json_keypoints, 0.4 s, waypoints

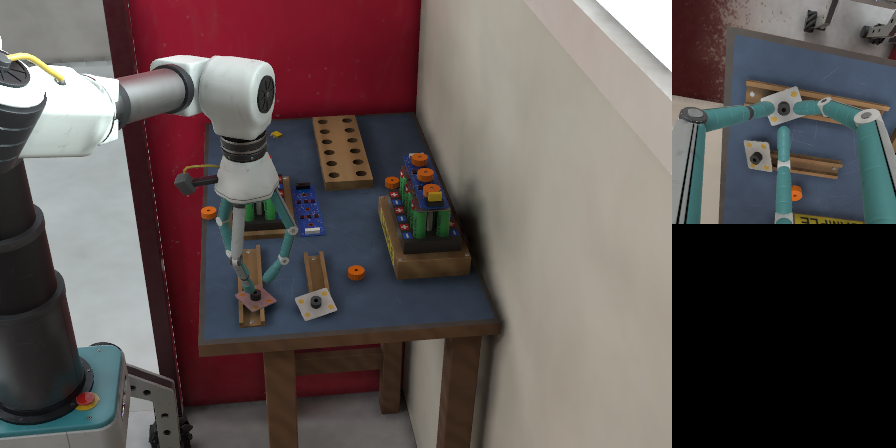R 416 -289 48, 0 0 -100, 35 94 0, 25, tips 0 -19 199, 16 9 200, -16 9 200. Camera 410 -1320 804, 10 83 -55, 99 -12 -1
{"arm": {"points": [415.7, -289.1, 167.6, 408.3, -309.6, 47.6, 423.7, -267.8, 47.7], "thumb": [0.0, -18.7, 199.3], "index": [16.0, 9.4, 199.7], "middle": [-16.3, 9.3, 199.8]}}

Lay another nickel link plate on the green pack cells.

{"arm": {"points": [415.4, -289.1, 145.3, 408.1, -309.6, 25.2, 423.4, -267.9, 25.4], "thumb": [0.0, -18.3, 199.2], "index": [16.0, 9.5, 199.7], "middle": [-16.4, 8.7, 199.7]}}
